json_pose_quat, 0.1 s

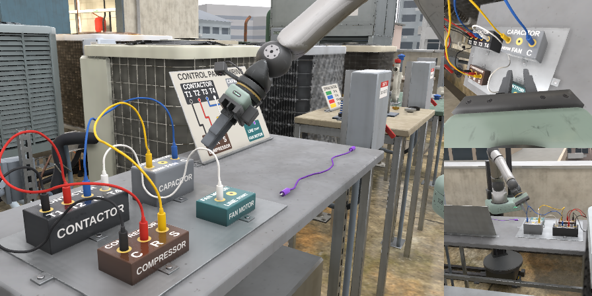R 668 16 127, 61 24 -76, -17 -89 -42, 23. Base. Camera 641 851 328, 0 -97 -25, -100 0 1
{"arm": {"position": [0.668, 0.016, 0.127], "rotation": [0.181, -0.925, 0.151, -0.298], "gripper": 0.023}, "base": [0.000, 0.000, 0.000]}

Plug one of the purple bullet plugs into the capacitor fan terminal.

{"arm": {"position": [0.640, 0.008, 0.119], "rotation": [0.246, -0.896, 0.272, -0.249]}}
